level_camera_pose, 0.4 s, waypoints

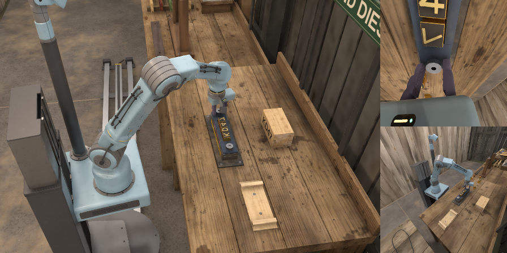R 106 1013 1175, 0 100 0, -90 0 -44, 36. Base. Camera 1084, 0 68 73, 100 0 0
R527753544500600500410500456036 B500500500

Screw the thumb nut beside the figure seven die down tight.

R529753541500600500474500403036
